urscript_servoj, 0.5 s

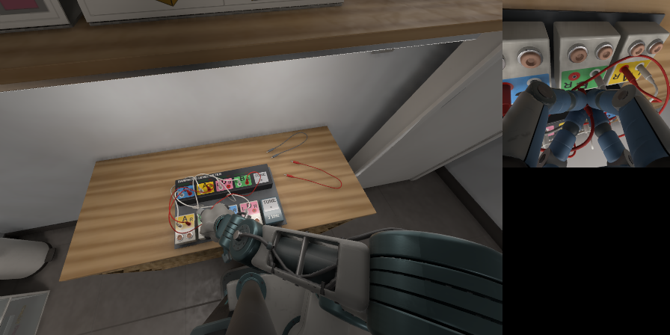R joints -56 -91 4 138 9 3 4, -161 400 94, -39 43 -81, -64 51 57, 5, tips 0 -12 155, 13 0 159, 0 11 157, -10 0 158. Torso joints 521. Base. Head 78 60. Camera -47 228 696, 10 49 -87, 98 -21 0
servoj([-0.9837, -1.5895, 0.0765, 2.4061, 0.1564, 0.0563, 0.0722])
rq_move(248)
set_thumb([0.000, -0.012, 0.155])
set_index([0.013, 0.000, 0.159])
set_middle([0.000, 0.011, 0.157])
set_ring([-0.010, 0.000, 0.158])
set_torso([0.521])
set_base([0.000, 0.000, 0.0000])
set_head([1.3625, 1.0480])

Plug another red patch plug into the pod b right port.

servoj([-0.9786, -1.5876, 0.0896, 2.4132, 0.1480, 0.0310, 0.0741])
rq_move(255)
set_thumb([0.000, 0.014, 0.136])
set_index([-0.033, 0.000, 0.118])
set_middle([0.000, -0.031, 0.119])
set_ring([0.034, 0.000, 0.118])
set_base([0.000, 0.000, -0.0003])
